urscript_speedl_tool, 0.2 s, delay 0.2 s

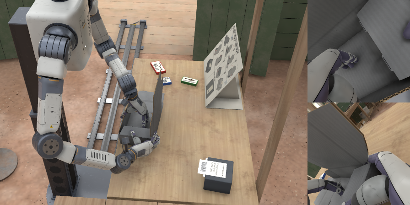R -42 1263 1219, -5 18 98, 100 9 3, 96, tips 25 -9 123, 20 101 125, 4 106 125, -13 107 122, -28 105 102. L -96 1296 1342, -37 93 5, -92 -37 12, 96, tips 15 9 122, 21 -106 124, 4 -102 126, -12 -107 122, -28 -104 102. Base. Camera 2134, 0 66 75, 100 0 0

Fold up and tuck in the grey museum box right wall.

speedl(in_tool([0.000, 0.000, 0.000, 0.00, 0.00, 0.00]), a=5) # right
rq_move(5) # right
set_thumb([0.000, 0.000, 0.000]) # right
set_index([0.001, -0.006, -0.001]) # right
set_middle([0.000, 0.000, 0.000]) # right
set_ring([0.000, 0.000, 0.000]) # right
set_little([0.000, 0.000, 0.000]) # right
speedl(in_tool([0.000, 0.000, 0.000, 0.00, 0.00, 0.00]), a=5) # left
rq_move(0) # left
set_thumb([0.000, 0.000, 0.000]) # left
set_index([0.000, 0.000, 0.000]) # left
set_middle([0.001, -0.011, -0.005]) # left
set_ring([0.000, 0.000, 0.000]) # left
set_little([0.000, 0.000, 0.000]) # left
set_base([0.000, 0.000, 0.00])
